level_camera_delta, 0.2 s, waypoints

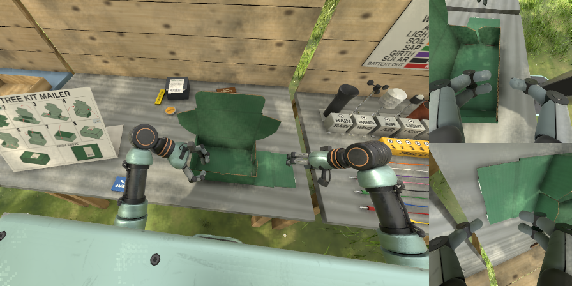R 316 582 294, -29 89 35, -93 -34 11, 59, tips 0 -39 138, 12 38 138, -12 38 138. L -30 542 258, 73 67 -9, -12 0 -99, 28, tips 0 23 130, 12 -22 130, -12 -22 130. Base. Head 7 56. Camera 661, 0 83 56, 100 0 0

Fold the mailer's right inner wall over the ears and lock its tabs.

R498500502500500500501t500500500i500500500m500500500 L498501502500500500499t500500500i500501500m500500500 E499500
